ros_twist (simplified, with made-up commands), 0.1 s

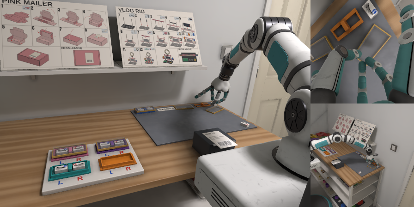R 774 -313 76, 32 1 -95, -95 1 -32, 15, tips 0 -16 145, 101 -33 138, 9 12 145, -9 13 145, -107 -34 135. Base. Camera -149 446 453, 87 -36 -34, -37 -93 4

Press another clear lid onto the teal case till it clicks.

twist: {linear: {x: 0.045, y: -0.052, z: -0.081}, angular: {x: 0.00, y: 0.00, z: 0.00}}
gripper: {position: 0.015}
thumb: {thumb_x: 0.000, thumb_y: 0.000, thumb_z: 0.000}
index: {index_x: 0.000, index_y: 0.000, index_z: 0.000}
middle: {middle_x: 0.000, middle_y: 0.000, middle_z: 0.000}
ring: {ring_x: 0.000, ring_y: 0.000, ring_z: 0.000}
little: {little_x: 0.000, little_y: 0.000, little_z: 0.000}
cmd_vel: {linear: {x: 0.000, y: 0.000}, angular: {z: 0.00}}
